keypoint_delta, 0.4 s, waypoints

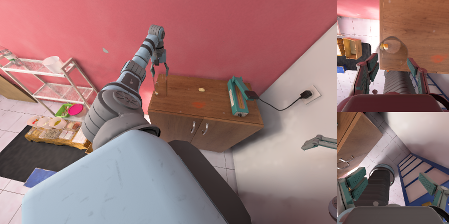R 555 429 70, 0 100 0, 59 0 -81, 120. L -54 476 603, 1 100 1, 100 -1 -7, 73. Camera 679, 0 84 54, 100 0 0

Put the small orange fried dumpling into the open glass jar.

R500500499497499505502500498 L493460450545500495453501501
